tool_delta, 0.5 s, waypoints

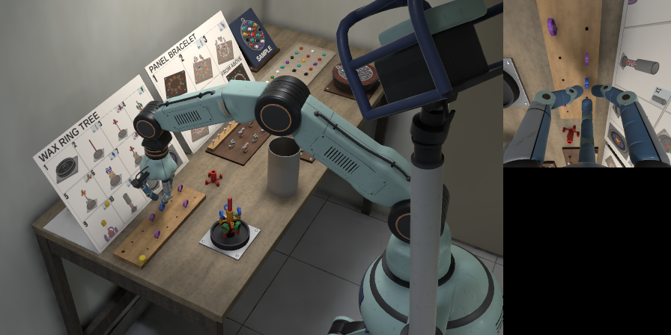R -231 1119 1184, -1 100 1, -51 -1 86, 16, tips 0 -16 146, 14 8 147, -13 8 147. Base. Camera 1186, 1 65 76, 100 -1 0

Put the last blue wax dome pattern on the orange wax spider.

R500498530497495501488t500505500i495497500m505497500 B500500500
